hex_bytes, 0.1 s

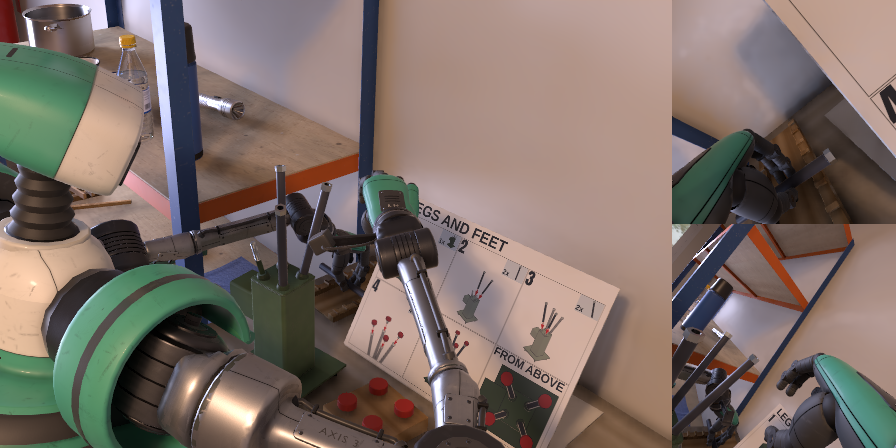R 57 552 1030, -9 70 70, -2 -71 71, 44, tips 15 17 124, 24 76 125, 6 76 125, -10 40 67, -21 39 60. L 39 856 1320, 3 100 6, -77 6 -63, 10, tips 15 -33 124, 23 -58 126, 7 -58 125, -10 -40 61, -20 -39 55. Base. Camera 897, 1 48 88, 100 -1 0

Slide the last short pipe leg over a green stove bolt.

8008008008008008008968008008008008008008008008008008008008008008008017F87AA800800800FFF8008008008008008008008008008018017F37F97FF7ED800800800
